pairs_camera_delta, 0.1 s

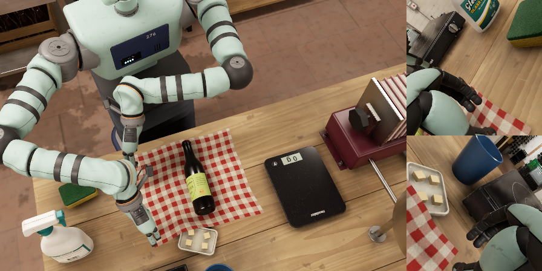R -137 249 1026, 3 49 87, 50 75 -43, 31, tips 12 18 104, 18 62 105, 4 61 105. L -202 59 1135, 3 49 87, 4 -87 49, 32, tips 12 -17 104, 18 -62 105, 4 -62 105. Base. Camera 1073, -3 -49 -87

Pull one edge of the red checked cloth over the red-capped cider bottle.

R: position x=+1 y=+6 z=+11 grip=+1 thumb thumb_x=+0 thumb_y=+0 thumb_z=+0 index index_x=+0 index_y=+0 index_z=+0 middle middle_x=+0 middle_y=+0 middle_z=+0 | L: position x=+0 y=+7 z=+12 grip=+1 thumb thumb_x=+0 thumb_y=+0 thumb_z=+0 index index_x=+0 index_y=+0 index_z=+0 middle middle_x=+0 middle_y=+0 middle_z=+0 | base forward=+0 left=+0 turn_left=+0.0
